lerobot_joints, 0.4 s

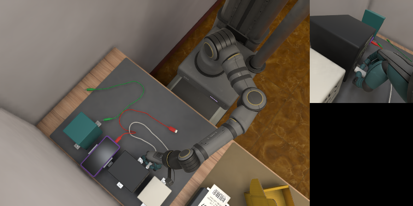R joints -68 85 -89 83 52 61 90, 587 80 41, 40 1 -92, 4 -100 0, 2, tips 16 29 90, 15 48 92, 5 38 53. Torso joints 517. Base. Camera 649 143 1158, -24 -18 -96, -64 77 1
{"j1.pos": -68.1, "j2.pos": 85.2, "j3.pos": -88.9, "j4.pos": 83.0, "j5.pos": 51.5, "j6.pos": 61.1, "j7.pos": 90.1, "grip.pos": 2, "thumb_x.pos": 16.2, "thumb_y.pos": 28.5, "thumb_z.pos": 90.1, "index_x.pos": 15.2, "index_y.pos": 48.2, "index_z.pos": 91.9, "middle_x.pos": 5.5, "middle_y.pos": 37.9, "middle_z.pos": 52.8, "t1.pos": 517.1, "forward.pos": 0.0, "left.pos": 0.0, "turn_left.pos": 0.0}

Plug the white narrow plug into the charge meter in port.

{"j1.pos": -66.9, "j2.pos": 85.9, "j3.pos": -89.4, "j4.pos": 80.8, "j5.pos": 51.0, "j6.pos": 63.2, "j7.pos": 93.2, "grip.pos": 0, "thumb_x.pos": 19.2, "thumb_y.pos": 47.5, "thumb_z.pos": 78.2, "index_x.pos": 19.2, "index_y.pos": 31.2, "index_z.pos": 80.0, "middle_x.pos": 5.5, "middle_y.pos": 37.7, "middle_z.pos": 52.9, "t1.pos": 517.1, "forward.pos": 0.0, "left.pos": 0.1, "turn_left.pos": 0.0}
